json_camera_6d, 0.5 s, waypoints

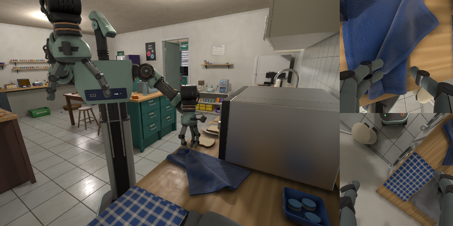R -255 -56 469, 3 96 29, 98 -8 19, 126, tips 0 -75 146, 12 74 147, -12 74 147. L 86 143 730, 1 100 -2, -68 -1 -73, 46, tips 0 32 146, 12 -31 147, -12 -31 147. Camera 1347, -3 -96 -29
{"right": {"position": [-0.255, -0.056, 0.469], "rotation": [-0.210, -0.276, 0.938, 0.977, -0.084, 0.194], "gripper": 0.126, "thumb": [0.000, -0.075, 0.146], "index": [0.012, 0.074, 0.147], "middle": [-0.012, 0.074, 0.147]}, "left": {"position": [0.086, 0.143, 0.730], "rotation": [0.734, -0.021, -0.678, -0.679, -0.013, -0.734], "gripper": 0.046, "thumb": [0.000, 0.032, 0.146], "index": [0.012, -0.031, 0.147], "middle": [-0.012, -0.031, 0.147]}}

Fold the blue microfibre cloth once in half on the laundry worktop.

{"right": {"position": [-0.255, -0.056, 0.469], "rotation": [-0.210, -0.277, 0.938, 0.977, -0.084, 0.194], "gripper": 0.126, "thumb": [0.000, -0.075, 0.146], "index": [0.012, 0.074, 0.147], "middle": [-0.012, 0.074, 0.147]}, "left": {"position": [0.089, 0.223, 0.568], "rotation": [0.740, 0.072, -0.668, -0.657, 0.286, -0.697], "gripper": 0.047, "thumb": [0.000, 0.033, 0.146], "index": [0.012, -0.031, 0.147], "middle": [-0.012, -0.031, 0.147]}}
